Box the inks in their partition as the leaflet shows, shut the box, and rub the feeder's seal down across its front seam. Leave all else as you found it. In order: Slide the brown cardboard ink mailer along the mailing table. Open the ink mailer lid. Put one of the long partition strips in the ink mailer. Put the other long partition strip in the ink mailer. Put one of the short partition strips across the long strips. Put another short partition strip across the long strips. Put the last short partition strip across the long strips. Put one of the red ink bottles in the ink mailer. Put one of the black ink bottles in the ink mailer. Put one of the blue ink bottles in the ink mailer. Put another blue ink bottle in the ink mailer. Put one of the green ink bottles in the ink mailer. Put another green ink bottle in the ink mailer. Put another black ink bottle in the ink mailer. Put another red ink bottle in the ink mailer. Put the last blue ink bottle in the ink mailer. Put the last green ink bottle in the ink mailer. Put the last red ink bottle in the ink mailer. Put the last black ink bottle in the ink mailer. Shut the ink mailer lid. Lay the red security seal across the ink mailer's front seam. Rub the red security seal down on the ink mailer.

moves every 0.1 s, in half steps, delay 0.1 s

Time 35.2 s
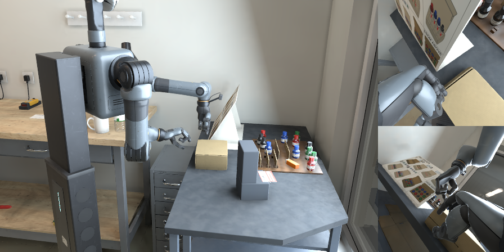C519 R495659657563576515572436526018t517523624i526570625m506544575r487540567e449623555 L520646668493576435492435425000t523456581i524452624m506456575r487460567e430581677

hold
hold
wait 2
L496514508498498501500
L494528513498496501500
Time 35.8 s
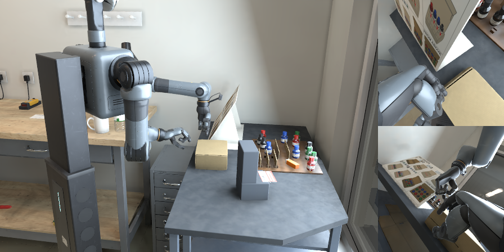C519 R495658657563576515572436526018t517523624i526570625m506544575r487540567e449623555 L520647668493576435493434425000t523456581i524452624m506456575r487460567e430581677

R510504499 L495534510
R520506497501498502500 L498532507
R523508494501496502500 L499530503500498500500
R523508494500496500500 L499524498
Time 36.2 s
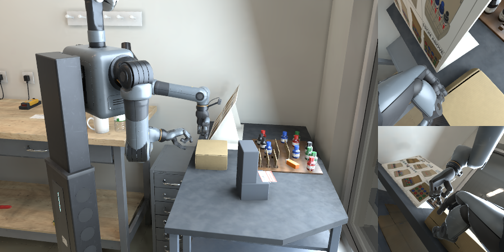C519 R498660657562577516572436527018t517523624i526570625m506544575r487540567e451623554 L519654671495575434494434425000t523456581i523456623m506456575r487460567e430583675

R522506496 L499518496i500497501
R518506498
R516504498
R515500499 Li501492504
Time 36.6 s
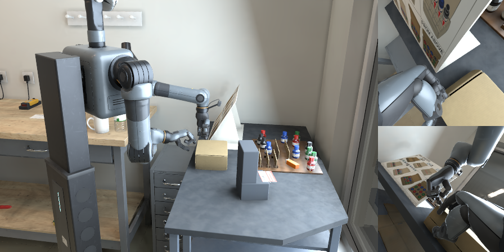C519 R503661656562577517571436528018t517523624i526570625m506544575r487540567e453623553 L519655671495575434494434425000t523457581i523461620m506456575r487460567e430584674

Li501490504
Li501489505
hold
R503502501 Li501489504
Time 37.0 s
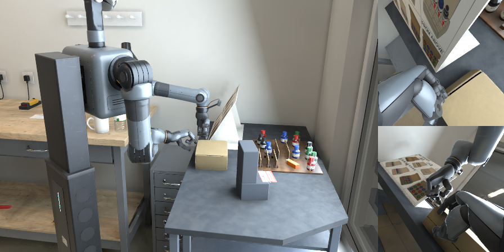C519 R503661656562577517571436528018t517523624i526570625m506544575r487540567e454623553 L519655670495575434494434425000t523457581i523460621m506456575r487460567e430584674

Li501488505
Li501486505
Li501485506
Li501484505
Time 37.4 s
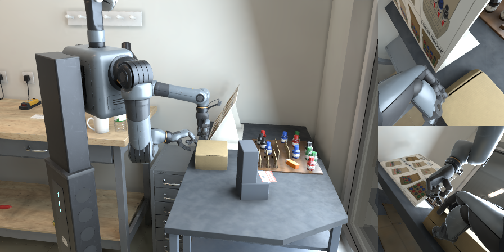C519 R503661656562577517571436528018t517523624i526570625m506544575r487540567e454623553 L519655670495575434493434425000t523457581i523458622m506456575r487460567e430584674

Li501483505
Li501484506
R503502501 Li502482506
R503502501 Li502481507
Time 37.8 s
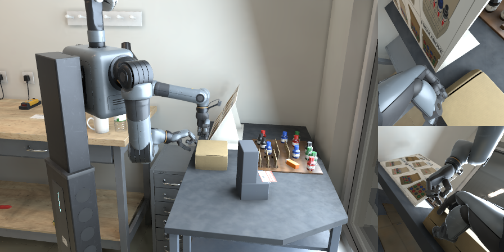C519 R503661656562577517571436528018t517523624i526570625m506544575r487540567e454623553 L519655670495575434494434425000t523456581i523458621m506456575r487460567e430584674

hold
hold
Li501485505
hold
hold
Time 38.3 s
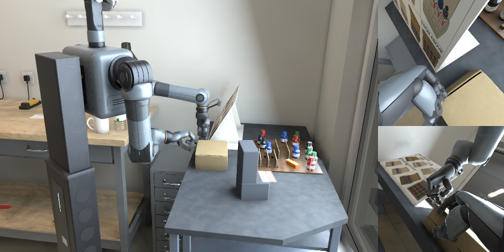C519 R504661656562577517571436528018t517523624i526570625m506544575r487540567e454623553 L519655670495575434494434425000t523456581i523458621m506456575r487460567e430584674

R507500502
hold
hold
R504502501 Li501486505
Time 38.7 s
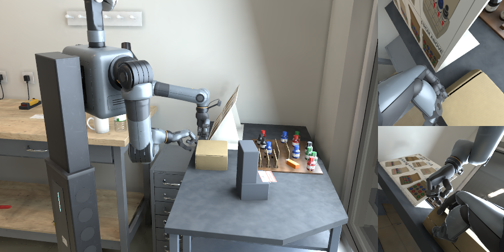C519 R504661656562576517571436528017t517523624i526569625m506544575r487540567e454623553 L519655670495575434494434425000t523456581i523458621m506456575r487460567e430584674

hold
Ri500502500
Li501487505
hold
Ri500503501 Li501488505
Li501489505
R504500501499500498500 Li501490504
R506496500498500494500i501504501 Li501491504
R506490500499500490500 Li501492503
R506486500499500485500 Li501492504
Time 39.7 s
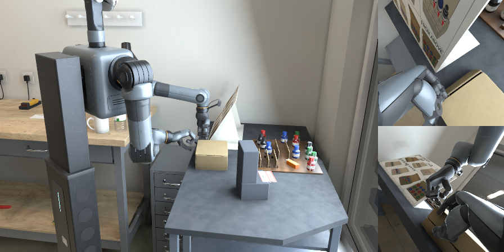C519 R505660656565574517569433529016t517523624i525567625m506544575r487540567e455623553 L519655670495575434494434425000t523456581i523459620m506456575r487460567e430584674

R506480500499500479500i501507501 Li501493504
R506472500498500471500
R508468499498500471500i501508501 Li501494503
R508470499497500473500i500502500
